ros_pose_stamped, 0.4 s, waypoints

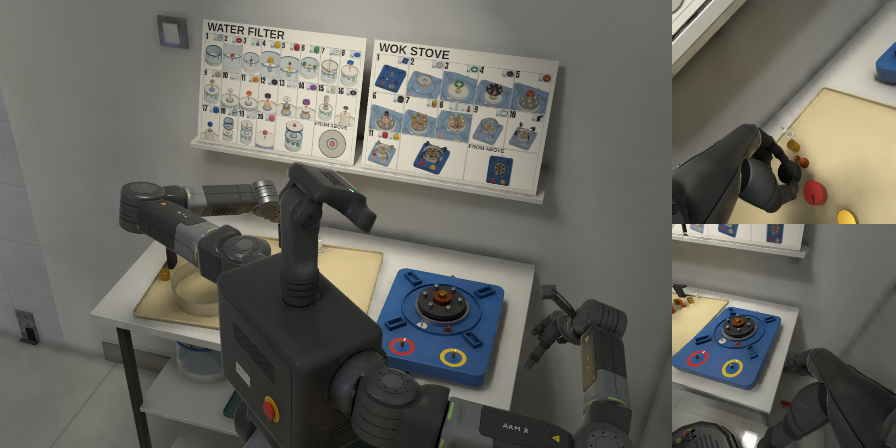R 477 -136 201, -35 36 -87, 83 55 -11, 96, tips 15 -12 123, 21 106 124, 4 106 125, -13 107 122, -28 104 102. L 335 558 112, 0 0 -100, -90 -44 0, 15, tips 15 -26 124, 16 -67 125, 7 -45 63, -11 -42 56, -22 -41 51. Base. Camera -543 -887 1309, 48 68 -56, 82 -57 0
right_pose: {position: {x: 0.4772, y: -0.1358, z: 0.2008}, orientation: {x: -0.468, y: -0.845, z: -0.072, w: 0.249}}
right_gripper: {position: 0.0960}
right_thumb: {thumb_x: 0.0150, thumb_y: -0.0120, thumb_z: 0.1231}
right_index: {index_x: 0.0211, index_y: 0.1056, index_z: 0.1242}
right_middle: {middle_x: 0.0040, middle_y: 0.1063, middle_z: 0.1253}
right_ring: {ring_x: -0.0125, ring_y: 0.1067, ring_z: 0.1216}
right_little: {little_x: -0.0281, little_y: 0.1044, little_z: 0.1022}
left_pose: {position: {x: 0.3351, y: 0.5581, z: 0.1121}, orientation: {x: -0.849, y: 0.529, z: -0.001, w: 0.002}}
left_gripper: {position: 0.0149}
left_thumb: {thumb_x: 0.0154, thumb_y: -0.0261, thumb_z: 0.1240}
left_index: {index_x: 0.0156, index_y: -0.0673, index_z: 0.1255}
left_middle: {middle_x: 0.0065, middle_y: -0.0446, middle_z: 0.0628}
left_ring: {ring_x: -0.0105, ring_y: -0.0420, ring_z: 0.0561}
left_little: {little_x: -0.0219, little_y: -0.0415, little_z: 0.0512}
base: {forward: 0.0000, left: 0.0000, turn_left: 0.000}

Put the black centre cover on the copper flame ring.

right_pose: {position: {x: 0.4775, y: -0.1360, z: 0.2004}, orientation: {x: -0.468, y: -0.845, z: -0.072, w: 0.250}}
left_pose: {position: {x: 0.4077, y: 0.4230, z: 0.1274}, orientation: {x: -0.787, y: 0.617, z: -0.003, w: 0.000}}
left_gripper: {position: 0.0000}
left_thumb: {thumb_x: 0.0162, thumb_y: -0.0392, thumb_z: 0.1209}
left_index: {index_x: 0.0172, index_y: -0.0540, index_z: 0.1221}
left_middle: {middle_x: 0.0066, middle_y: -0.0446, middle_z: 0.0627}
left_ring: {ring_x: -0.0107, ring_y: -0.0423, ring_z: 0.0557}
left_little: {little_x: -0.0212, little_y: -0.0406, little_z: 0.0520}
